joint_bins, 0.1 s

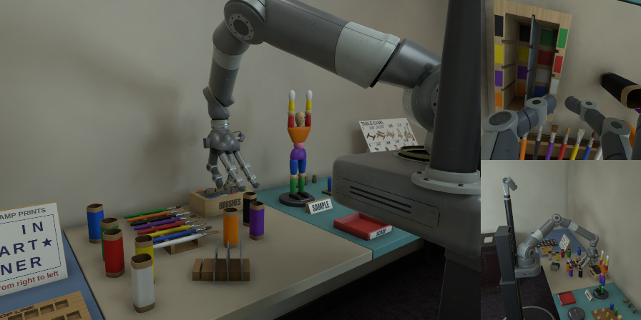R joints -46 61 -51 84 28 73 129, 661 151 112, -4 -3 -100, -97 -26 5, 11, tips 0 -18 175, 30 120 161, 0 16 178, -30 124 158. Torso joints 746. Base. Camera -312 592 403, 87 -45 -20, -46 -89 0

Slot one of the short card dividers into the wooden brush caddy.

116 117 128 148 130 116 119 18 128 128 128 128 128 128 128 128 128 128 128 128 128 128 128 128
